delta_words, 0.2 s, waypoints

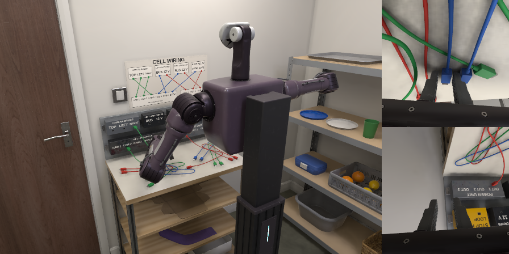R 296 580 1622, -50 64 58, -76 -1 -65, 26. L -268 775 1317, -52 85 -4, 9 0 -100, 24. Base. Camera 792, -1 36 93, 100 2 0

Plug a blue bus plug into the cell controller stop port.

R right 0 L left 1 down 2 tipaway 0 B500500500
